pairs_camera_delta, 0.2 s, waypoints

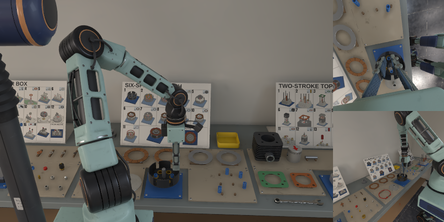R 36 196 1164, 2 88 47, 1 47 -88, 18. Base. Camera 824, -2 -88 -47

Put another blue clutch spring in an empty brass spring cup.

position x=+39 y=+4 z=-9 rotation rx=-0.5 ry=-11.7 rz=-5.7 | base forward=+0 left=+0 turn_left=+0.0
